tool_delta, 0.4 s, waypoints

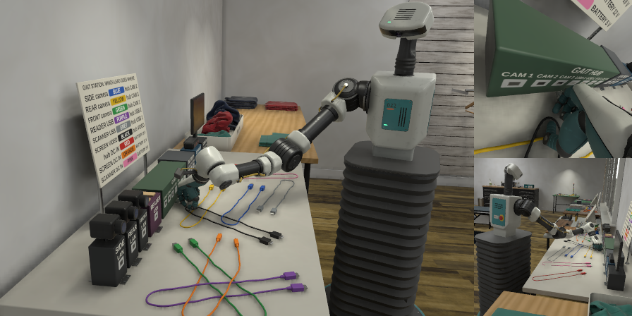R -154 528 1163, 1 100 1, -66 0 75, 7, tips 17 31 106, 18 62 108, 6 44 74, -10 40 66, -21 39 60. Base. Camera 1325, 1 28 96, 100 -2 0

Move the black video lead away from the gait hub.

R500500504499500501499t500500500i500500500m500500501r500500500l500500500
